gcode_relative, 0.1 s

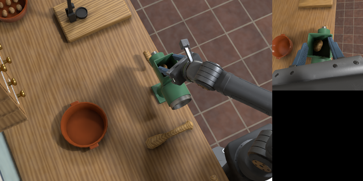R 209 -397 282, 21 -66 -72, -95 -30 0, 57. Camera 559 104 1618, -15 -32 -94, -90 43 -1

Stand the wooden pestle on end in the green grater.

G91 G1 X-5.9 Y6.4 Z4.4 A1.6 B-2.1 C-2.3 S47.6
